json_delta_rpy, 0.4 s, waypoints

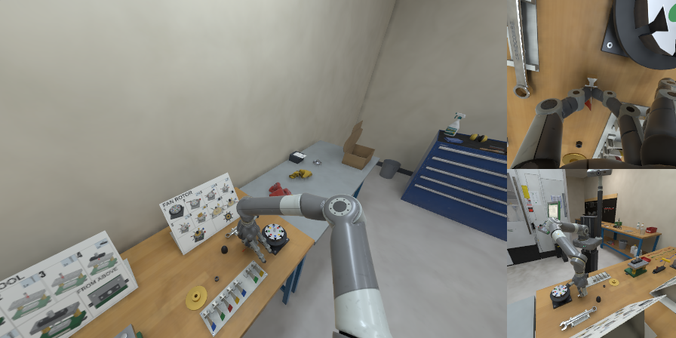R 569 314 44, 0 0 -100, -40 -92 0, 0, tips 0 -12 175, 30 117 164, 0 9 178, -30 117 164. Base. Camera 28 175 878, 82 17 -54, 20 -98 0

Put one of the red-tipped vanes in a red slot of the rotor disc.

{"arm": {"position": {"x": 8.0, "y": -34.7, "z": 63.5}, "rotation": {"roll": 0.2, "pitch": -0.6, "yaw": -2.4}, "thumb": {"thumb_x": 0.0, "thumb_y": 15.1, "thumb_z": -7.4}, "index": {"index_x": 0.0, "index_y": -8.0, "index_z": 5.6}, "middle": {"middle_x": 0.0, "middle_y": -24.4, "middle_z": -12.6}, "ring": {"ring_x": 0.0, "ring_y": -11.2, "ring_z": 8.1}}}
